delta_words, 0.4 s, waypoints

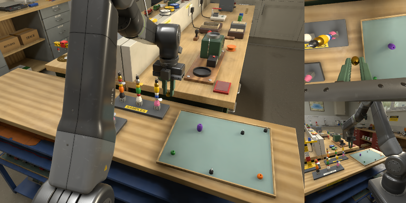R 51 468 728, 0 100 0, 92 0 -39, 18. Base. Camera 624, -2 58 82, 100 3 0

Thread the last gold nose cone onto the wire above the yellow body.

R left 93 up 24 near 8 tipaway 0 close 6 B500500500
